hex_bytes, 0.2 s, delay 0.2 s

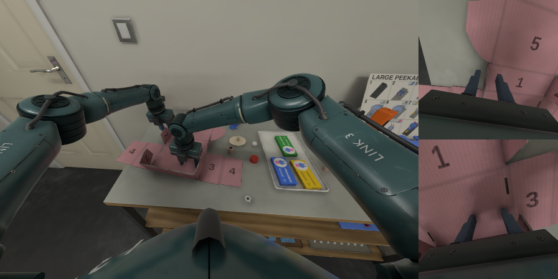R -83 470 359, 2 100 7, 97 0 -25, 56. L -204 441 533, 12 99 8, 96 -10 -25, 34. Base. Head 0 43. Camera 485, 0 68 73, 100 0 0

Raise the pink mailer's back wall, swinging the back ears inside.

8008008008008008007D07FA7EE805800800800B76800800800800800
